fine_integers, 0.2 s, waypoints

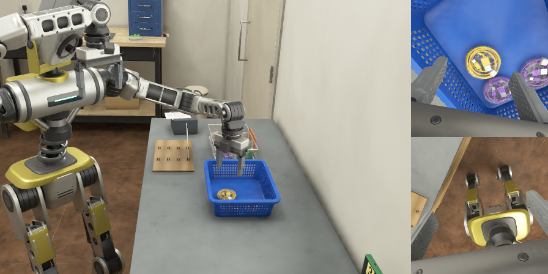R 278 22 419, 0 0 -100, 0 -100 0, 110. L 467 391 104, 0 1 -100, 100 8 0, 77. Base. Camera 1290 -627 805, -62 67 -41, 72 69 4
27817,2226,41930,-31414,4,-19,11000,46703,39088,10446,-21291,-23021,-36,7728,0,0,0

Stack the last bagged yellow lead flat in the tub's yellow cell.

27862,2207,41960,-31408,3,-9,11000,48130,36826,9826,-21361,-23014,11,7728,-10,2,1
